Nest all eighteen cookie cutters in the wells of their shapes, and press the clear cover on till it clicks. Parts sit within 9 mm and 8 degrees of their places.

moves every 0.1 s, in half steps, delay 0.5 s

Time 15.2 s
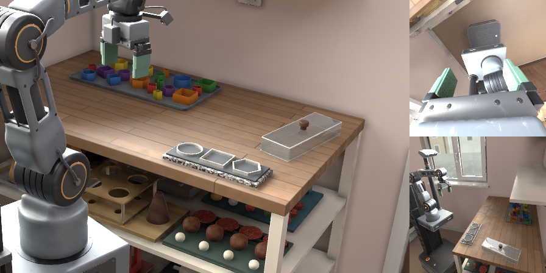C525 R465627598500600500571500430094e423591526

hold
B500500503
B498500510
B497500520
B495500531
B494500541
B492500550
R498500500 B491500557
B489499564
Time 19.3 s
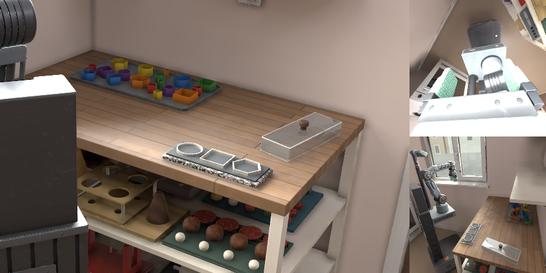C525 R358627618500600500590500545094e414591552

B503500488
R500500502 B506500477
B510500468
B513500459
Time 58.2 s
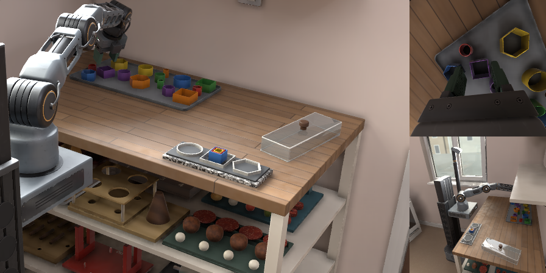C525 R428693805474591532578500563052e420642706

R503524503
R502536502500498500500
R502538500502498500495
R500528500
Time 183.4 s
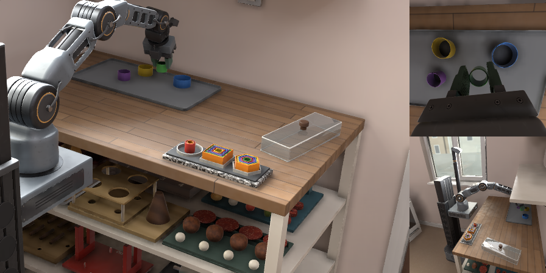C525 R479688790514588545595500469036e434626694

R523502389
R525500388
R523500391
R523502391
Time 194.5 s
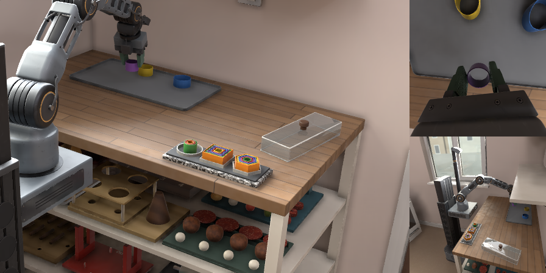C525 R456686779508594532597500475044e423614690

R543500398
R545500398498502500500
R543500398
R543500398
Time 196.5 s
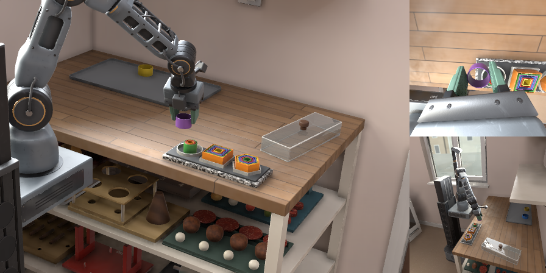C525 R501685670509594532596501472044e428591640

hold
hold
hold
R498508500
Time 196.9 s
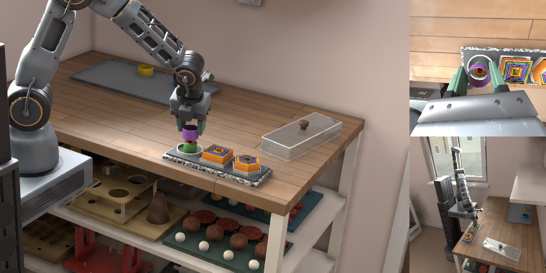C525 R505689660510595531596500471044e432592637

R498516500
R498524502502500502500
R500530502
R500534500500500500500
R500532498
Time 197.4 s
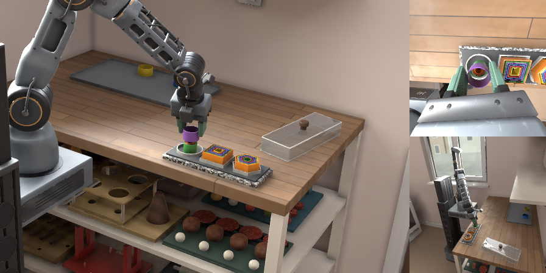C525 R506689660510595531596500471044e432593637

R500520500
R500510500
R500504500
hold
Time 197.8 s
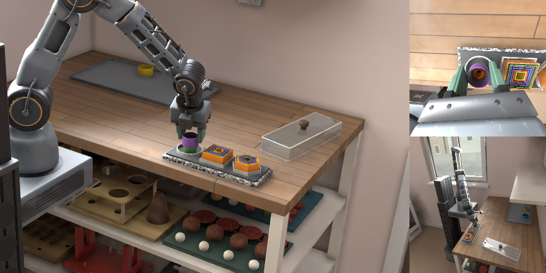C525 R506695660509594532596501471044e435594637

hold
R500502500500500500510
R500502500500500500508
hold
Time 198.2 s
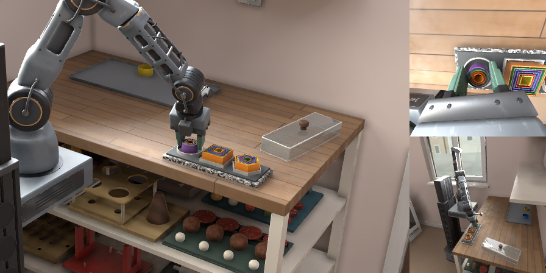C525 R506698660509594531596500471044e438595638

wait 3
R500488500
R500468500
R497456507500502502508
R496460517503508503500
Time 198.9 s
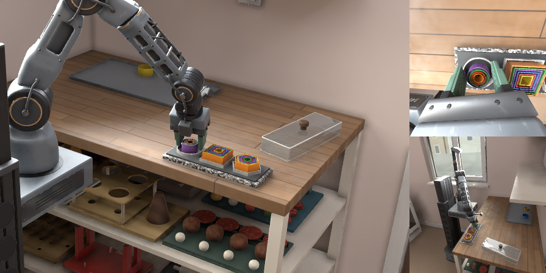C525 R506699660510594531596500471054e438595638

R492476537506518507500
R484490559508530510500
R477498581509540514500
R472500596512548518500
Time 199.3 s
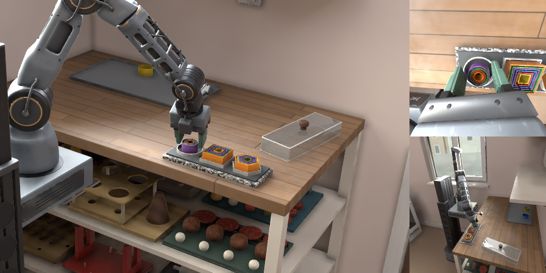C525 R506696660510594531596500471052e436594637

R471500603515552521500
R472500604515552521500
R472500604515552523500
R472498604515552523500
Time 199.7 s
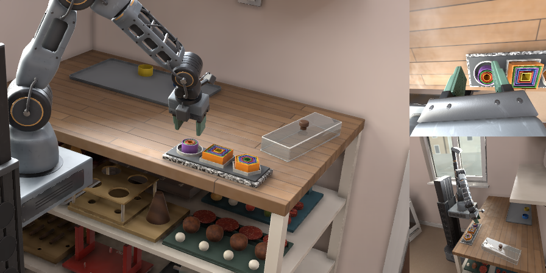C525 R504690667509594534591506459052e432593639

R472498606515552523500
R472500606514550526500
R470500605514550528500
R472498604516550527500
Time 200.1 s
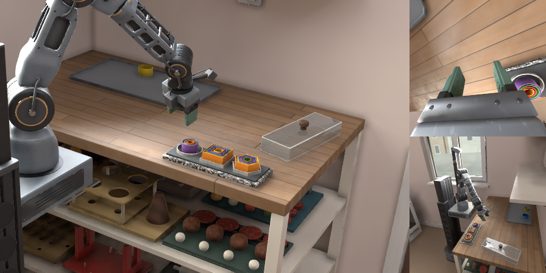C525 R498690689509592539568523431060e431593645

R472498606516550527500
R472500606514550528500
R472500606515548530500
R472500606515548530500
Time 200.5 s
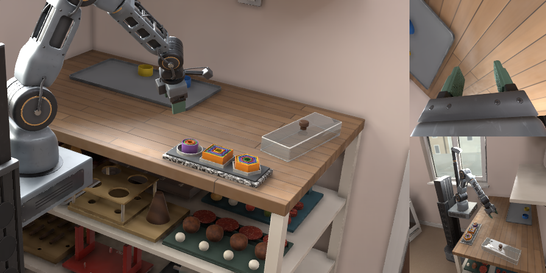C525 R492690711509589545533540414060e431594652

R472498606515548530500
R472498606515548531500
R472500606516546533500
R472500606516546533500
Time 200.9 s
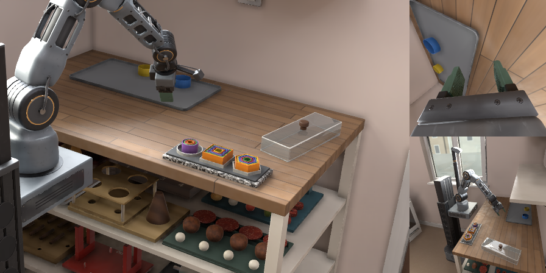C525 R485690734508586551491552415060e431598661

R472498606516546533500
R472498606516544533500
R472500606516544535500
R472500606514544538500
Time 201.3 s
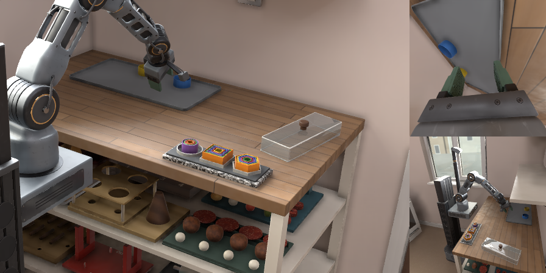C525 R479689756508582557451553431060e432603671

R472498606514542538500
R475498608514542538500
R477500599514540536500
R478504585513534530500
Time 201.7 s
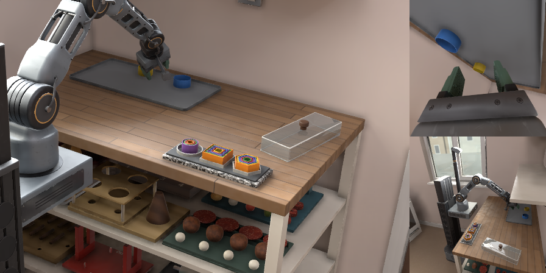C525 R473689779508578562420542457060e431611683

R484510565511524522500
R491514543508516517500
R497514523504510509500
R498508511
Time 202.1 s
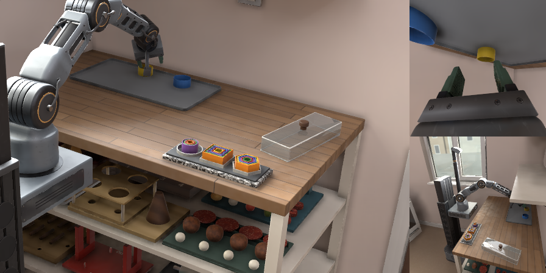C525 R467689801507574567403520489060e430625695

hold
R502500502500500500500
hold
hold
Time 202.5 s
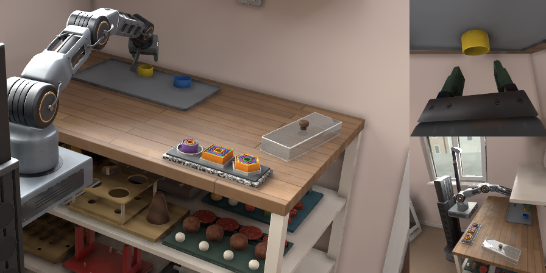C525 R463691815507570571400502509060e429639703

hold
R502512498502506500500
R503526497502510500500
R502536500500508500500
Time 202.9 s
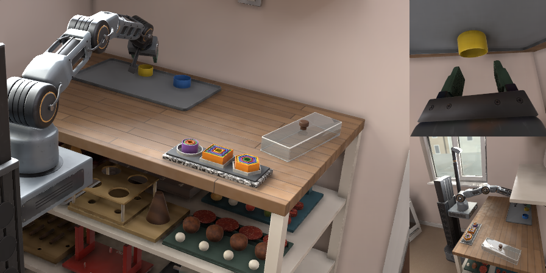C525 R463692817508570571401500511060e429642704

R502538500500504500495
R502528500
R500514498500500500495
R500504500
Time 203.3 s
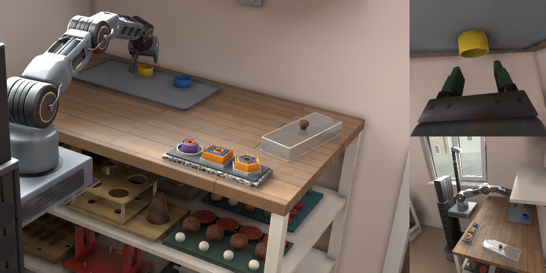C525 R463693817509569571401500512060e429641704

hold
R500500500500500500495
hold
R500500500500500500495
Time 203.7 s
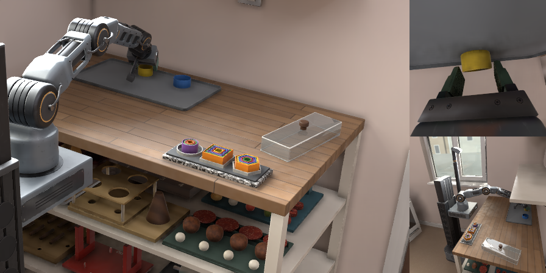C525 R464700817512569571401500516060e429644705

hold
R502500500500500500495
hold
R500500500500500500504
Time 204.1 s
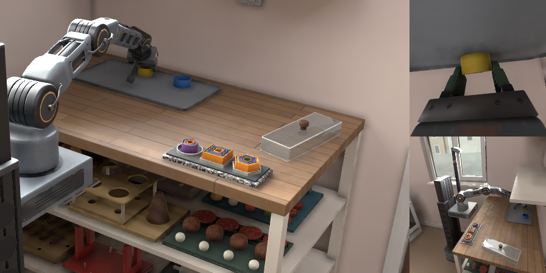C525 R464701817512569571401500516053e429644705

R500496500
R500478500
R502458498
R504450489
R507450474
R514456452500502502500
